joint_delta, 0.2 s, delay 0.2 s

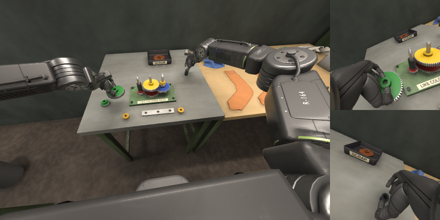R joints 98 34 -113 61 92 -39 48, 720 -220 53, 4 29 -95, 98 -18 -1, 23, tips 13 15 90, 13 64 92, 5 37 62, -8 34 55, -18 33 50. L joints 118 55 -118 124 63 -57 94, 514 160 108, 5 -29 -96, -98 -17 0, 11, tips 14 -23 91, 15 -56 92, 6 -37 53, -8 -35 48, -18 -34 43. Torso joints 612. Base. Camera 128 -9 453, 59 -8 -80, -14 -99 0

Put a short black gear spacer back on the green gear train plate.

R472485525429536500427501t500500500i500500500m500500499r500500500l500500500 L515328567349613470486489t503480488i503520487m500500500r500500500l500500500 B500500500
